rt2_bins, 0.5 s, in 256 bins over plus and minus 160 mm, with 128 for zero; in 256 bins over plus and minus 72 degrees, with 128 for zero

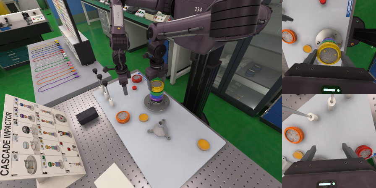R 490 -126 103, 0 0 -100, -43 -90 0, 89. L 365 22 158, 0 0 -100, -100 3 0, 77. Base. Camera 728 465 652, -36 -62 -70, -82 56 -7

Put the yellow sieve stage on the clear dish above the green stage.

0 128 128 128 128 128 128 48 127 128 121 128 128 128 48 128 128 128
